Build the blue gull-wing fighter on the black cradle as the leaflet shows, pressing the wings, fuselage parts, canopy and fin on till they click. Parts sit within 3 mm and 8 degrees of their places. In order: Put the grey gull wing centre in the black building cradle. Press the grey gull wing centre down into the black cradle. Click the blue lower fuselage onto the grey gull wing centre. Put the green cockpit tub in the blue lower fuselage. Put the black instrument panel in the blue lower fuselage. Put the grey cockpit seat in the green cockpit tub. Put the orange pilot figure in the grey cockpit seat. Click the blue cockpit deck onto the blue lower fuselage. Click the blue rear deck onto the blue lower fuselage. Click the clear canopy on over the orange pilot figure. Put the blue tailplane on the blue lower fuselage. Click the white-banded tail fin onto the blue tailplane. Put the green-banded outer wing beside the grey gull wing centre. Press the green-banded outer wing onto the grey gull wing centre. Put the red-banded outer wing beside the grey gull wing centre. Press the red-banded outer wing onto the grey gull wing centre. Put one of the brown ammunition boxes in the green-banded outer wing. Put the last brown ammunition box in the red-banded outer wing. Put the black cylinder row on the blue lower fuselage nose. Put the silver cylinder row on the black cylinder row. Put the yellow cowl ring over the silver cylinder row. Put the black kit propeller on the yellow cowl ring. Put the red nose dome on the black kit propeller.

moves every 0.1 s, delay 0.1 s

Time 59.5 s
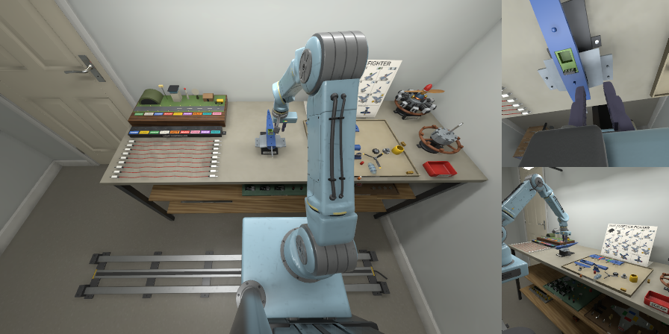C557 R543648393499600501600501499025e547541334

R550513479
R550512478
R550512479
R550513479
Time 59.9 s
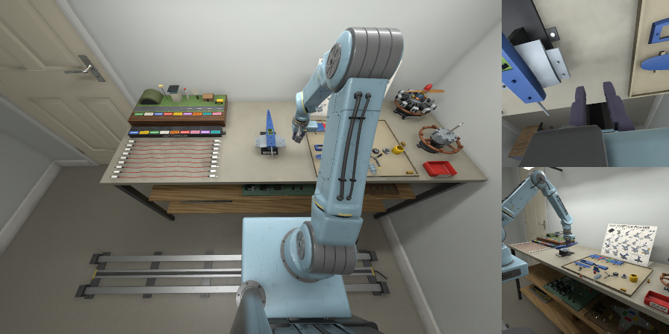C557 R565653384500600501600500499025e560540333

R550513479
R550512479
R549512479
R549512479500500499500
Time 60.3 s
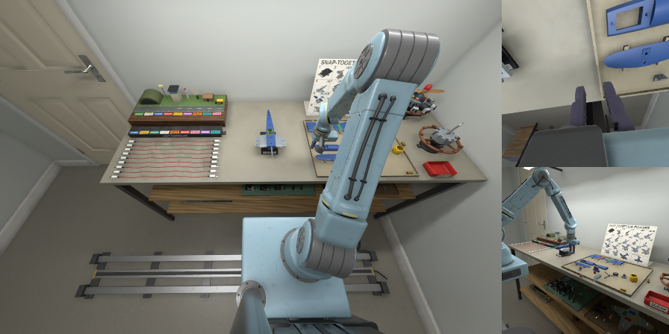C557 R589660373500600500600500499025e574541330

R551513479
R550513480
R547513481
R541513483
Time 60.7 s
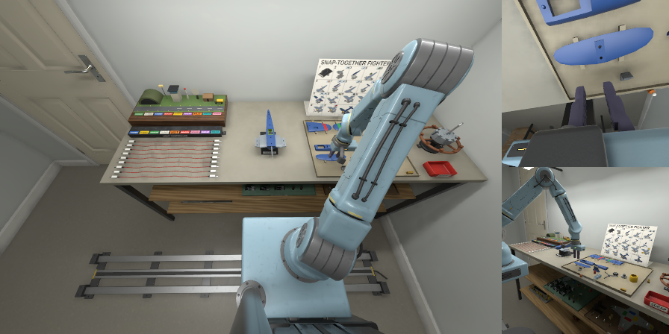C557 R610665364500600500600500499025e589545327

R530513487
R517511492
R508508497
hold
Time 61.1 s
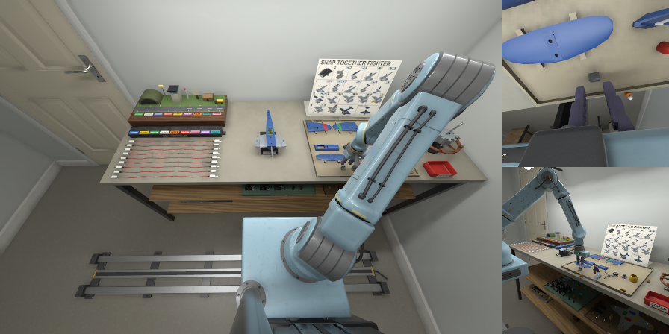C557 R619670360500600500600500499025e596549326

R500501500
hold
hold
hold
R499507500
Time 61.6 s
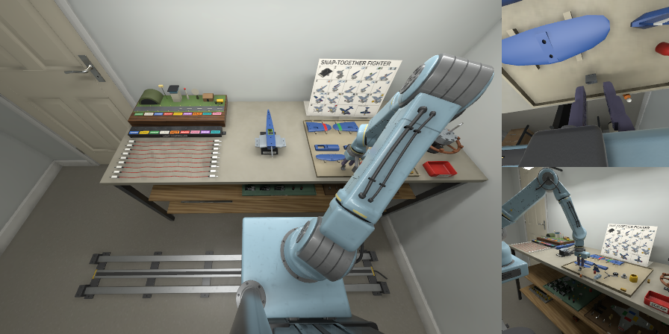C557 R619670360501600500600499499025e596549326

R499513501500499500500
R500513501
R501509500
R501506500
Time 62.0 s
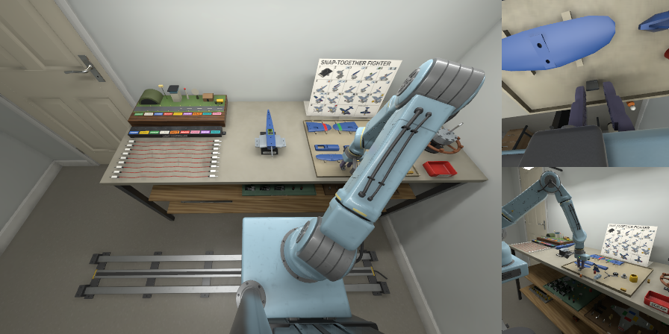C557 R619676360501600500600499500025e598552329

hold
hold
R500499500500500500475
hold
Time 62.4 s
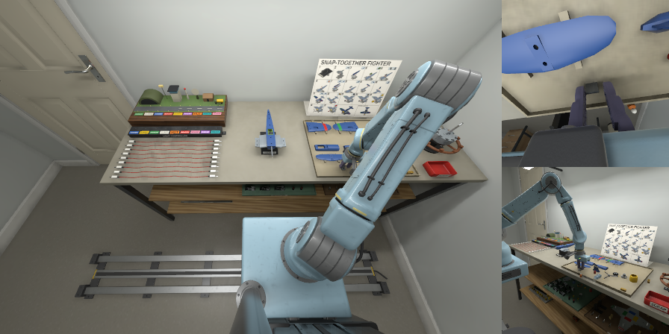C557 R619676360501600500600499500024e598553329

hold
hold
hold
hold
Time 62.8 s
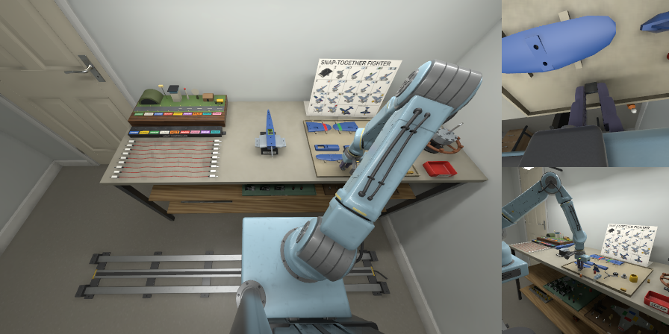C557 R619676360501600500600499500017e598553329

hold
R500496500
R500492500
R500487500
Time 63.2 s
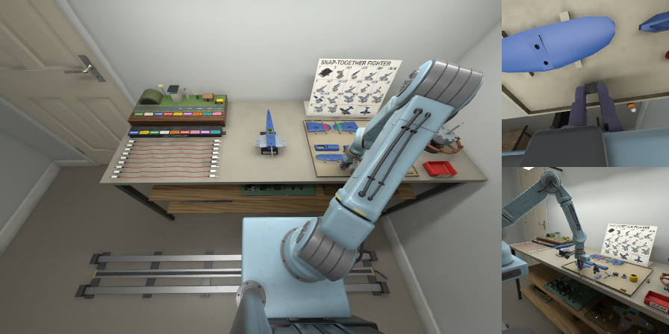C557 R619674360501600500600499500017e598551328

R500485500
R500486500
R500491499
R500496500
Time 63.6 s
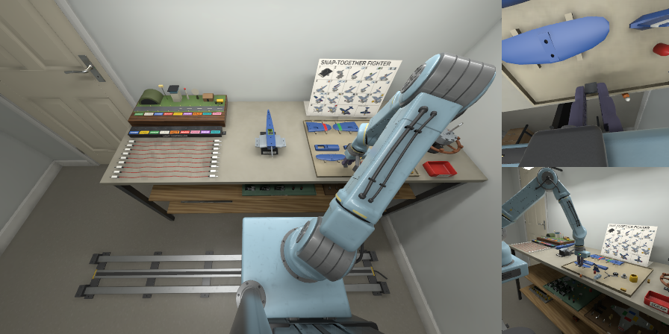C557 R619669360501600500600499500017e596548326

hold
hold
hold
R494496503
R486490506
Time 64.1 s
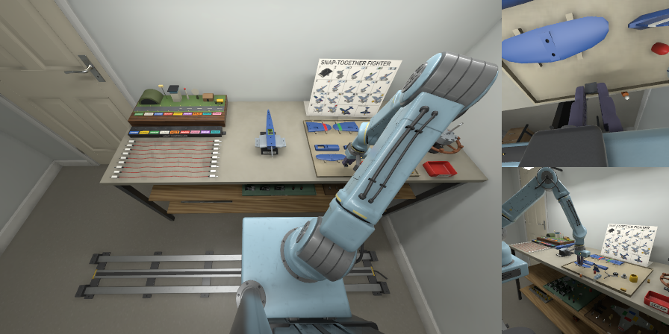C557 R618668361500600500600500499017e595547326

R475482512
R467477516
R462474519
R460473520
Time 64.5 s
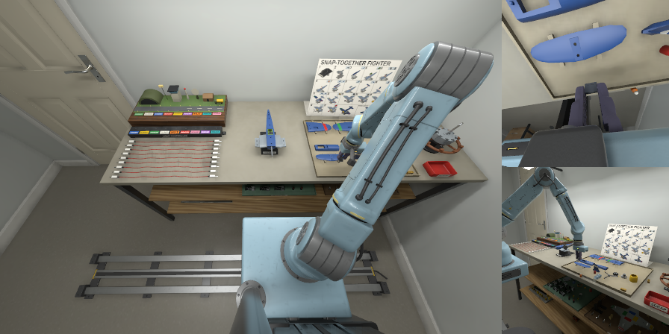C557 R607660366501600500600499499017e584541326

R459477521
R457482521
R455487523500501500500
R455491523
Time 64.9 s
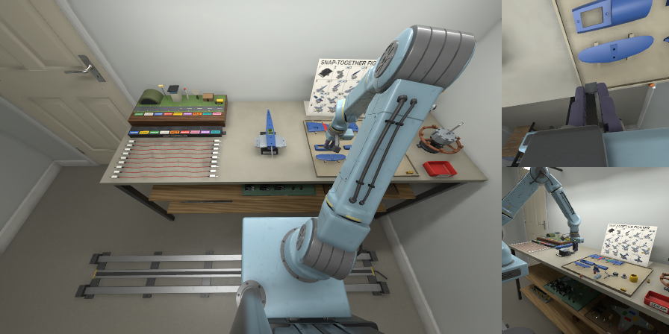C557 R589650375501600500600499499017e571537327

R454496523
R454499523
R454501523
R453500523
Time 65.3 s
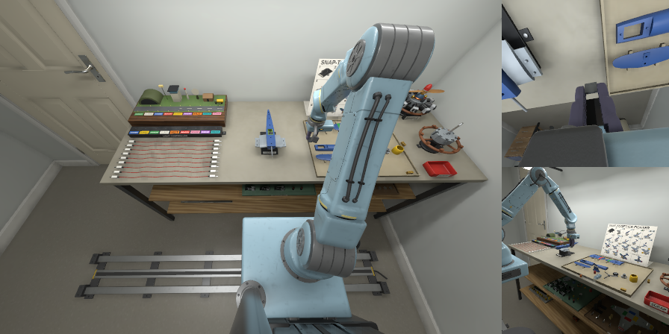C557 R567649387501600500600499499017e559539332

R453500523
R454500523
R454500524
R455501523
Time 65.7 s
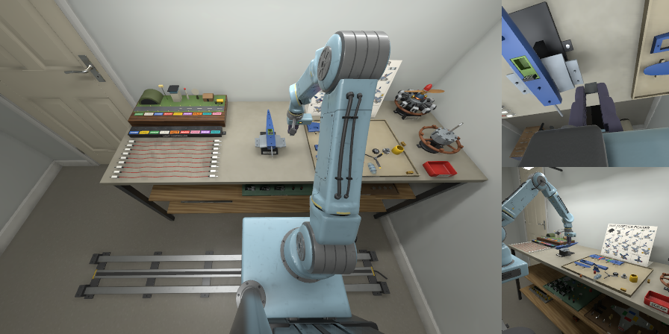C557 R549649397501600500600499498017e548544337

R457502521
R463504518501501501500
R475506513
R486507507500500500500
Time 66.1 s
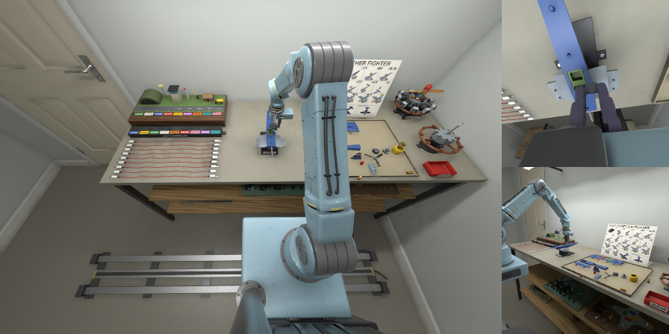C557 R532650406500600501600500498017e540550342

R494505503
R498502501
hold
hold
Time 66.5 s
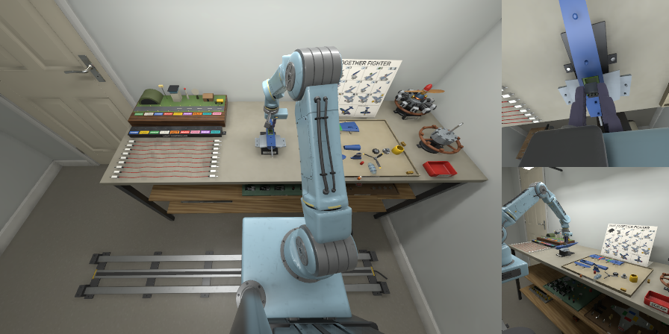C557 R530652407500600501600500498017e538551343

hold
R500503500
R500506500
R500505500
hold
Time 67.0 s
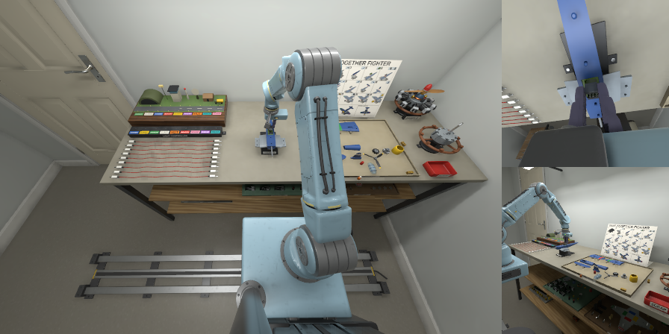C557 R530653407500600501600500498017e538552344

R500500500
hold
hold
R499503500
R499507501
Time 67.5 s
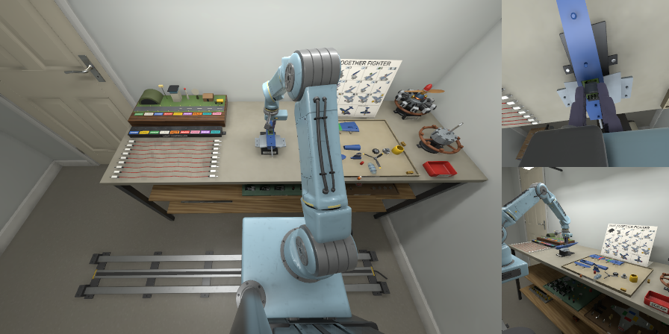C557 R530654407500600501600500498017e538552344

R500508501
R500507500
R500504500
R500502500
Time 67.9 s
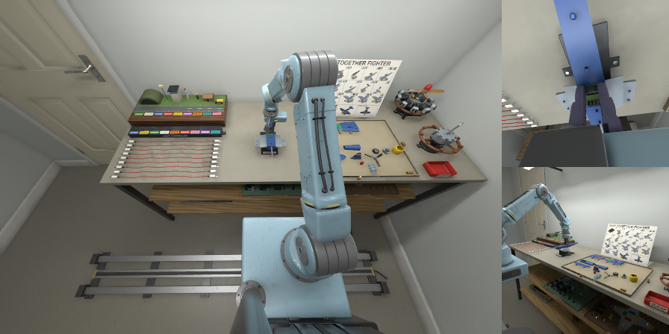C557 R530657407500600501600500498017e538554345

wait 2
R499501500
R499501500500500500510
R499501500500500500506
hold
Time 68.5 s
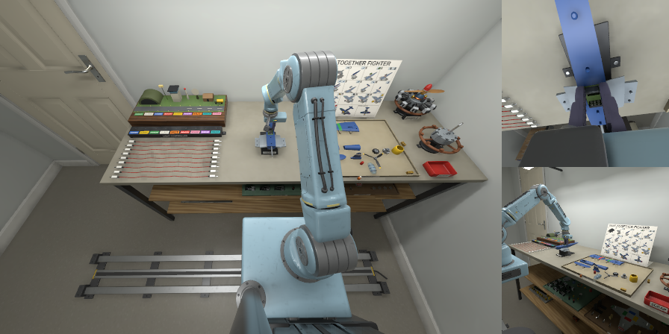C557 R530657407500600501600500498023e538554345

hold
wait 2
R500493500
R500485500
R504476498
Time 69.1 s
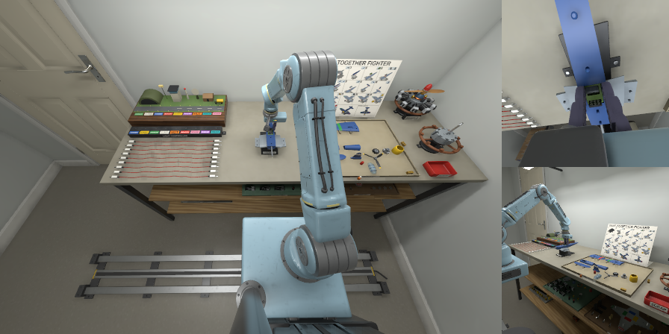C557 R529655407500600501600500498023e538552344

R511474494500501500495
R526484485500502500500
R539497478500502500500
R546506474500502500500
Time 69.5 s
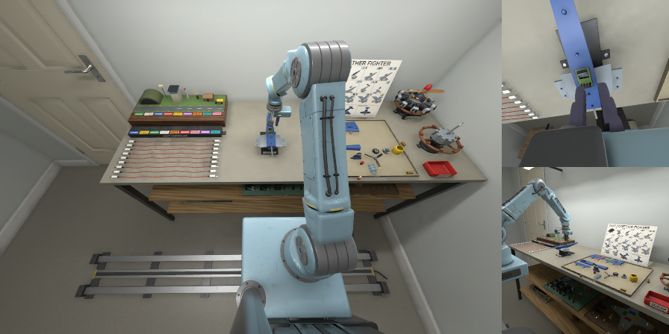C557 R537647402500600501600500496018e544545338

R547509473
R548511472500502500500
R547510473500502500500
R547510473500502500500
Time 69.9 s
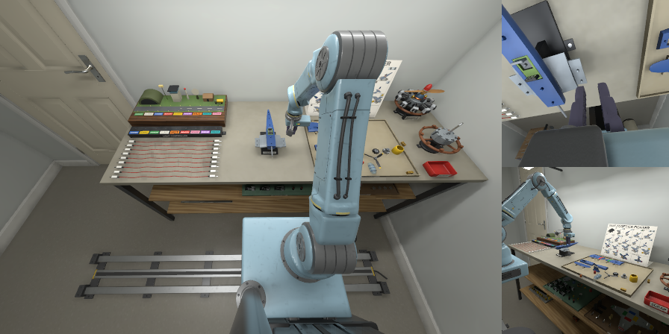C557 R560652389500600501600500493018e555541334

R548510473499502500500
R548511473499502500500
R547511474500502500500
R548510473500502500500
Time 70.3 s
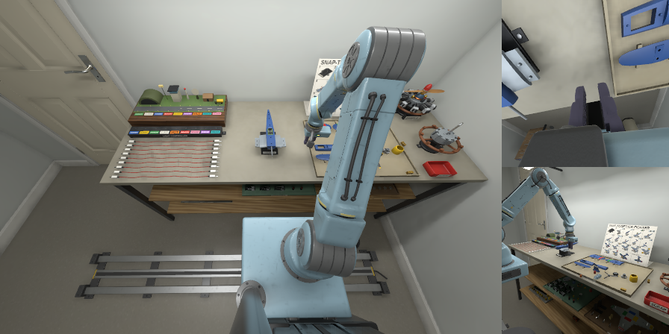C557 R578656378500600500600500490018e568539330

R547510473500502500500
R546510473
R548511472500502499500
R548511473
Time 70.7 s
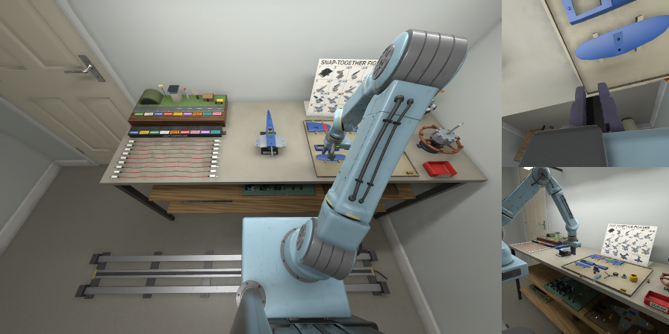C557 R598660366500600501599500488018e582540326

R548511473500502500500
R548510473500502500500
R547510473500502500500
R544511475500502500500
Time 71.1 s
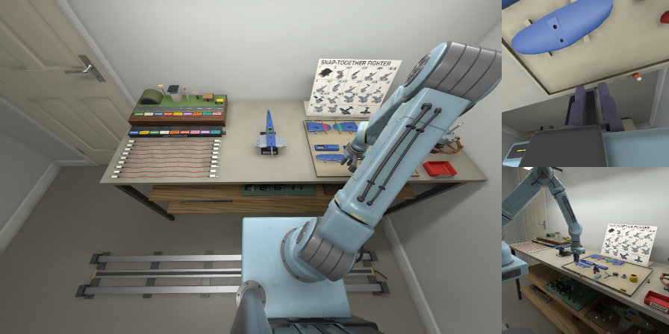C557 R619665353500600500599500485018e597544320

R539511478500502500500
R528512484
R517511490
R508507496
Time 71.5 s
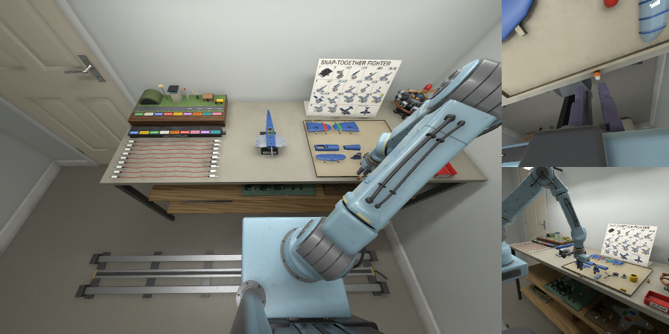C557 R634670344500600500599500483018e607548316

R503503500
R500501500
hold
hold
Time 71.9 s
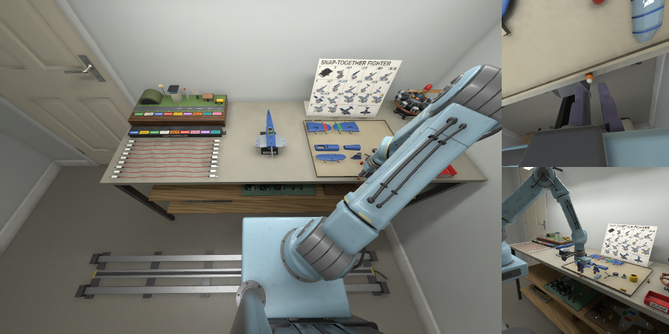C557 R635671344500600500599500483018e607549316

hold
R499506500
R499511500
R500515500
R501514500500500499500
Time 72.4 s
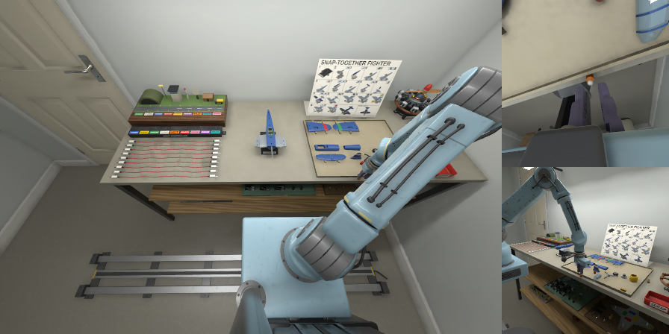C557 R635675344500600500599500483018e609552318

R500512500
R500507500
R501503500
R500501500
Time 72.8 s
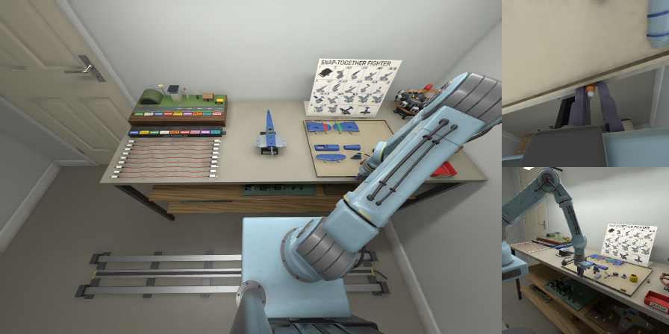C557 R635678344501600500599499483018e610554320

hold
R500500500500500500482
hold
R500500500
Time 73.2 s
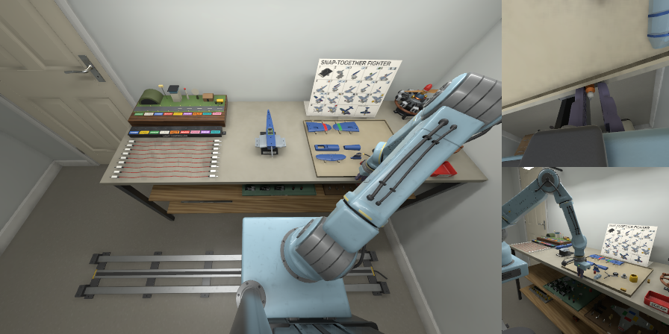C557 R635679344501600500599499483012e610554320

hold
hold
hold
hold
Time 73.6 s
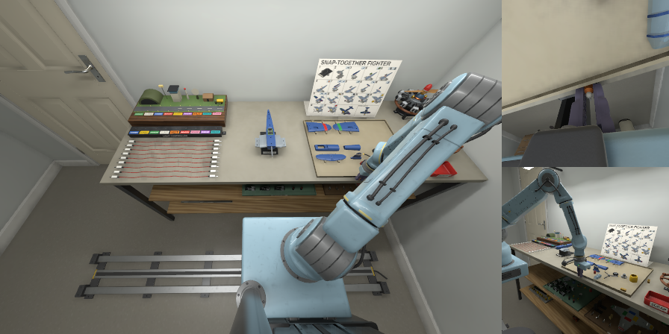C557 R635679344501600500599499483011e610554320

R500497500
R500492500
R500487500
R500484500
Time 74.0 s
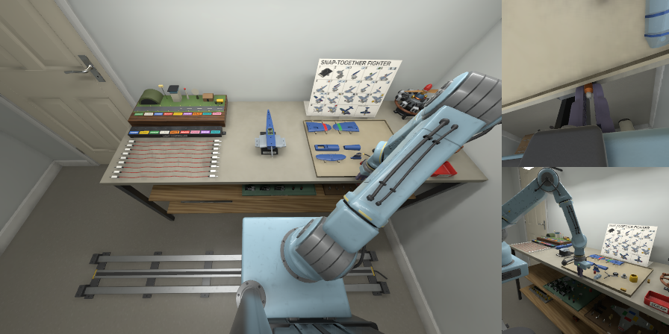C557 R635676344501600500599499483011e609552319

R500486500
R500491500
R501495500
hold
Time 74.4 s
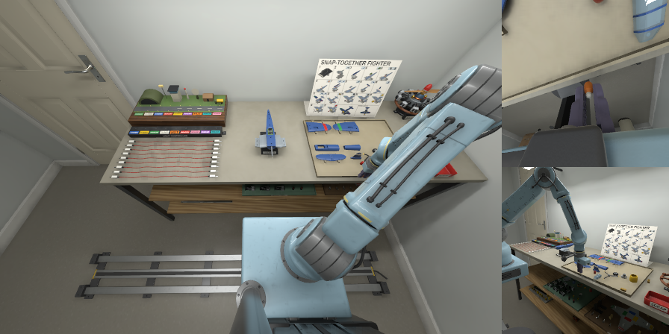C557 R635671344501600500599499483011e607549317

R500500500
hold
R498500501
R492499504
R484497509
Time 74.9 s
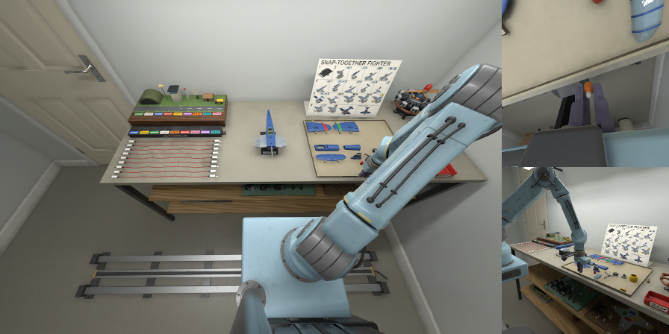C557 R634671344501600500599499483011e606548317

R471493516500499500500
R460491522499498500500
R455490525499498500500
R454490525500498500500
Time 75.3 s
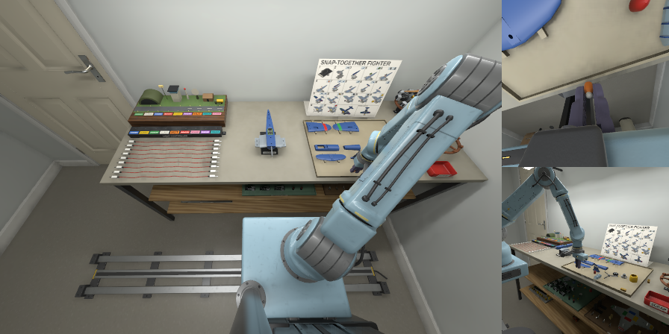C557 R618667354501600500599499485011e595545323

R454489525500498501500
R453490526500498501500
R453490527500498500500
R454490525500498500500
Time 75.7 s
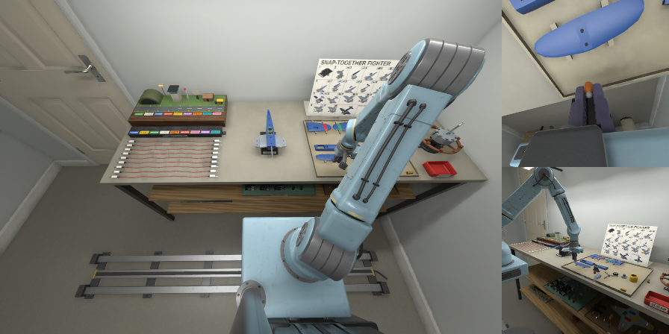C557 R598663365501600500599499488011e580542329

R454490526500497500500
R454490525
R454489526500498500500
R454489526500498500500
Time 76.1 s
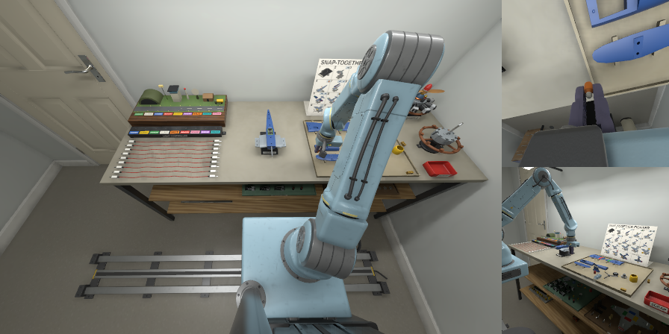C557 R578658377501600500600499491011e566541332

R454490525500498500500
R453490525500498500500
R455490525500498500500
R455491525500498501500
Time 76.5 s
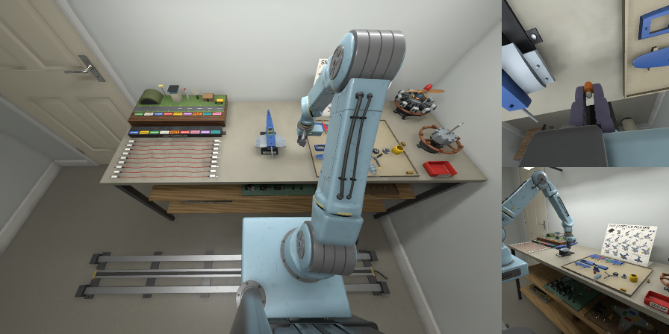C557 R561654387501600500600499494011e553542335

R454491526500498501500
R454491525500498500500
R457492523500498500500
R462495521
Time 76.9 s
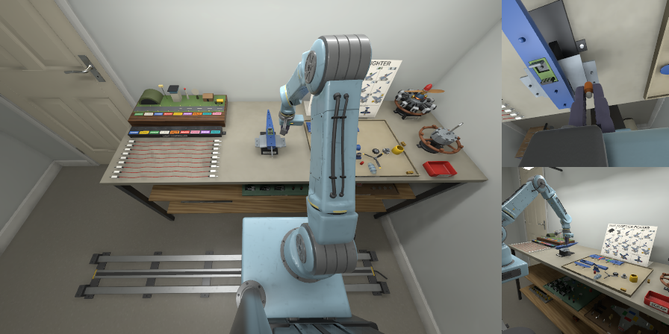C557 R541650398501600500600499497011e542546339

R474500516
R483504510
R492504504
hold
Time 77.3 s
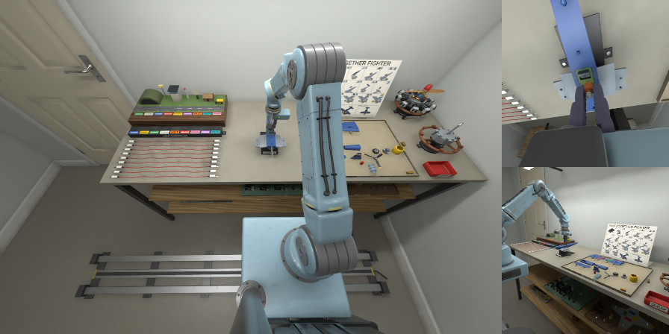C557 R530651404500600500600500497011e538549341

R501501500500499500500
hold
R500500500
hold
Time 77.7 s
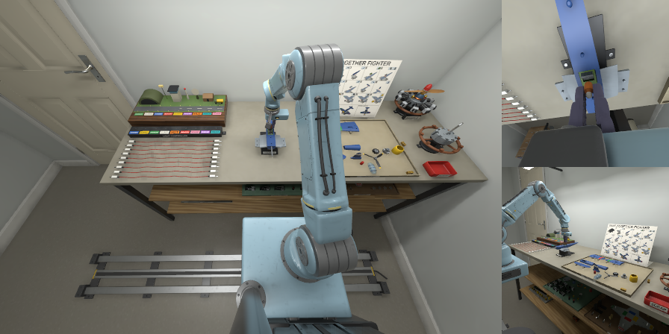C557 R530651404500600500600500498011e538550342

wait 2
R500504500
R500509500
R500511500
R500510500
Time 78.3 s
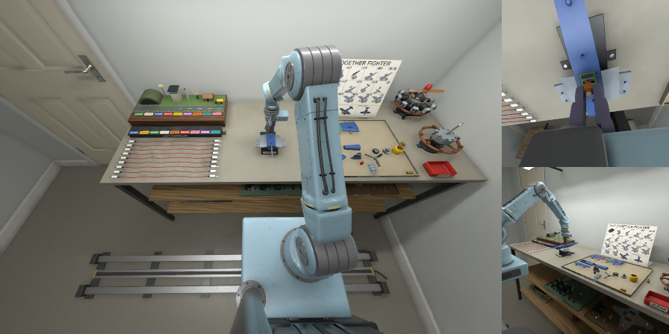C557 R530654404500600500600500498011e538551343

R500509499
R500508500
hold
hold
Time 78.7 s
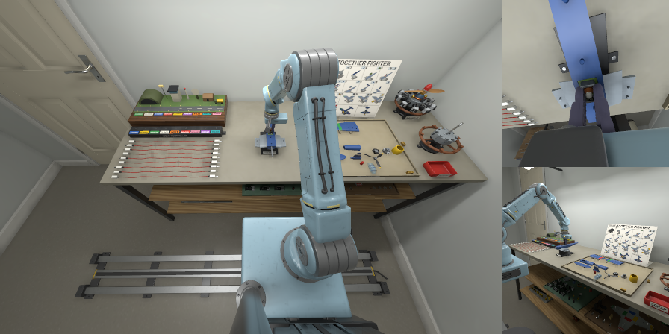C557 R530657404500600500600500498011e537552344

R499501500
R499501500500500500510
R499501500500500500506
hold
hold
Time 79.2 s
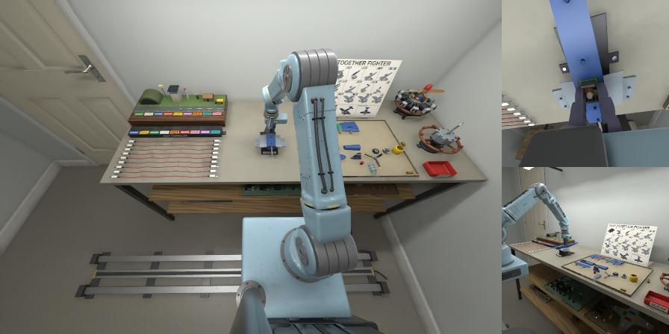C557 R530657404501600500600499498017e537553344

hold
hold
R500493500
R500485500
R500476500500498500500
